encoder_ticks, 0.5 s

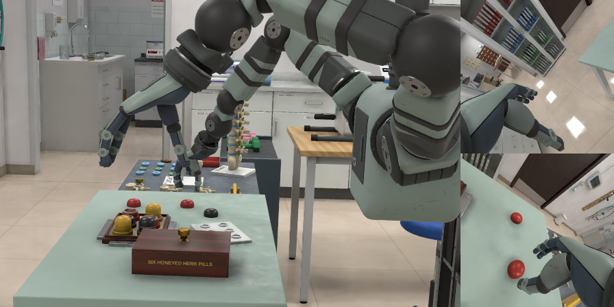R joints 137 28 -20 100 7 6 0, 499 -497 59, -2 0 -100, 79 -61 -1, 52, tips 13 7 105, 20 72 106, 5 71 106, -9 34 56. L joints 167 61 41 102 74 -15 -54, 468 377 309, 0 0 -100, -100 0 0, 81, tips 13 10 103, 18 -89 104, 3 -89 105, -11 -90 102. Torso joints 675. Base. Camera 329 1215 482, 3 -98 -19, -100 -4 3
3607,2370,1818,3184,2126,2115,2051,52,13,7,105,20,72,106,5,71,106,-9,34,56,3946,2744,2518,3214,2888,1878,1428,81,13,10,103,18,-89,104,3,-89,105,-11,-90,102,675,0,0,2048

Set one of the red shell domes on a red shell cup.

3546,2383,1841,3161,2120,2146,2059,43,13,11,105,20,68,106,5,65,106,-9,34,55,3946,2743,2518,3213,2888,1878,1428,81,13,10,103,18,-89,104,3,-89,105,-11,-90,102,675,0,0,2048
